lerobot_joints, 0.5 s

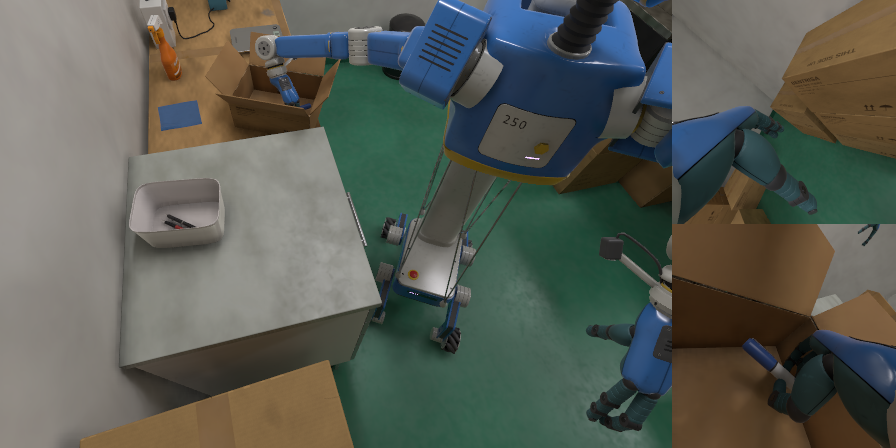R joints -49 42 58 51 93 -103 -133, -98 -655 849, 0 0 -100, 69 72 1, 5, tips 18 32 107, 19 60 108, 7 45 65. L joints 75 49 -43 104 58 -98 60, 603 99 1208, 0 0 -100, -100 0 0, 96, tips 15 12 123, 21 -106 124, 4 -106 125. Torso joints 682. Base. Camera 795 -248 1731, -50 -12 -86, -30 95 4
{"right_j1.pos": -49.3, "right_j2.pos": 41.6, "right_j3.pos": 58.3, "right_j4.pos": 51.4, "right_j5.pos": 93.4, "right_j6.pos": -103.0, "right_j7.pos": -133.4, "right_grip.pos": 5, "right_thumb_x.pos": 18.3, "right_thumb_y.pos": 32.1, "right_thumb_z.pos": 106.6, "right_index_x.pos": 18.8, "right_index_y.pos": 59.7, "right_index_z.pos": 107.7, "right_middle_x.pos": 6.7, "right_middle_y.pos": 44.5, "right_middle_z.pos": 64.7, "left_j1.pos": 74.8, "left_j2.pos": 48.6, "left_j3.pos": -43.1, "left_j4.pos": 104.3, "left_j5.pos": 58.0, "left_j6.pos": -98.2, "left_j7.pos": 59.7, "left_grip.pos": 100, "left_thumb_x.pos": 15.2, "left_thumb_y.pos": 12.0, "left_thumb_z.pos": 123.1, "left_index_x.pos": 21.2, "left_index_y.pos": -105.7, "left_index_z.pos": 124.2, "left_middle_x.pos": 4.1, "left_middle_y.pos": -106.2, "left_middle_z.pos": 125.3, "t1.pos": 682.0, "forward.pos": 0.0, "left.pos": 0.0, "turn_left.pos": 0.0}

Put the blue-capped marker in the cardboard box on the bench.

{"right_j1.pos": -43.7, "right_j2.pos": 42.9, "right_j3.pos": 54.8, "right_j4.pos": 41.2, "right_j5.pos": 90.1, "right_j6.pos": -99.7, "right_j7.pos": -140.0, "right_grip.pos": 1, "right_thumb_x.pos": 18.4, "right_thumb_y.pos": 34.1, "right_thumb_z.pos": 105.5, "right_index_x.pos": 18.8, "right_index_y.pos": 56.5, "right_index_z.pos": 106.3, "right_middle_x.pos": 6.7, "right_middle_y.pos": 44.6, "right_middle_z.pos": 64.7, "left_j1.pos": 74.8, "left_j2.pos": 48.6, "left_j3.pos": -43.1, "left_j4.pos": 104.4, "left_j5.pos": 58.1, "left_j6.pos": -98.2, "left_j7.pos": 59.7, "left_grip.pos": 100, "left_thumb_x.pos": 15.2, "left_thumb_y.pos": 12.0, "left_thumb_z.pos": 123.1, "left_index_x.pos": 21.2, "left_index_y.pos": -105.7, "left_index_z.pos": 124.2, "left_middle_x.pos": 4.1, "left_middle_y.pos": -106.2, "left_middle_z.pos": 125.3, "t1.pos": 682.0, "forward.pos": -0.1, "left.pos": 0.0, "turn_left.pos": 0.0}
